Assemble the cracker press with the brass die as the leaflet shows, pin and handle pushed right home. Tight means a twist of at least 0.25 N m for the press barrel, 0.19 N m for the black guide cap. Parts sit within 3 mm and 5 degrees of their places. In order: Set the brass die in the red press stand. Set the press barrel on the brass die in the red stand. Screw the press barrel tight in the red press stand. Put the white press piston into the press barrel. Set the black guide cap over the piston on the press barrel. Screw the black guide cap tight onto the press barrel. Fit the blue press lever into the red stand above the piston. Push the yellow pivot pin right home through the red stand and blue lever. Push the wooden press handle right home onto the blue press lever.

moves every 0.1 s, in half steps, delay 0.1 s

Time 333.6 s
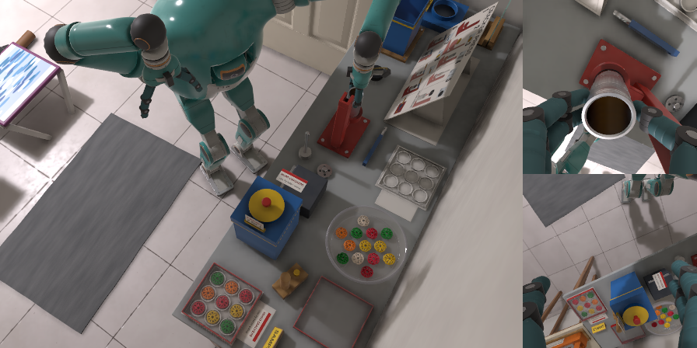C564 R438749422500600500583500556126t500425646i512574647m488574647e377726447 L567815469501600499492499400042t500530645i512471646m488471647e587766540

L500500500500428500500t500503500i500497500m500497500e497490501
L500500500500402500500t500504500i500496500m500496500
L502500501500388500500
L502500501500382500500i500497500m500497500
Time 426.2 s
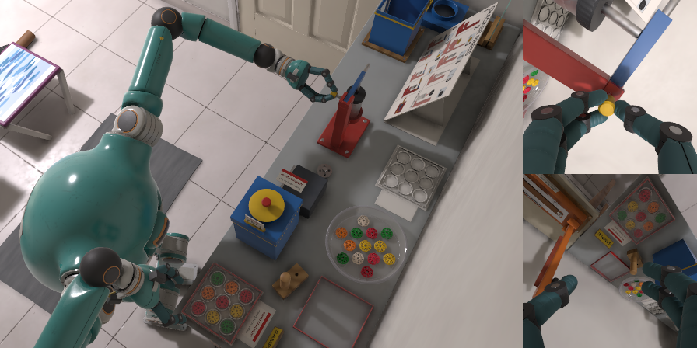C564 R448765302542591494473519594070t500456646i512543646m488543646e388737245 L545795458583504445531414540004t500512644i512489646m488491646e426768501

L514500489
L514500489
L513500491
L513500491
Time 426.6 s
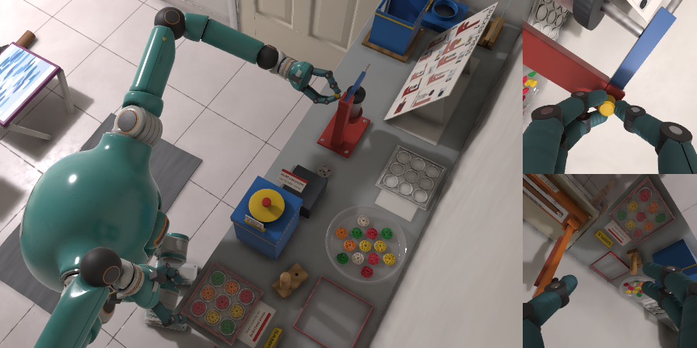C564 R448765302542591494473519594070t500456646i512543646m488543646e388737245 L546795457583504445531414541004t500512644i512489646m488491646e429767500

L512500492
L510500492
L510500492
L513500491
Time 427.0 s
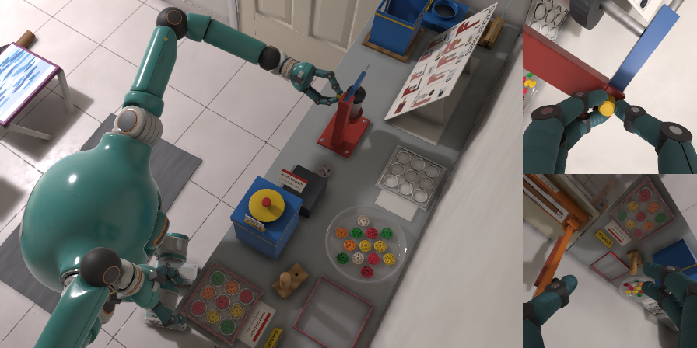C564 R448765302542591494473519594070t500456646i512543646m488543646e388737245 L548795456583504445531414541004t500512644i512489646m488491646e430767500

L513500491
L516500490
L517500488
Lt500474485i500522490m500522489
L518500489
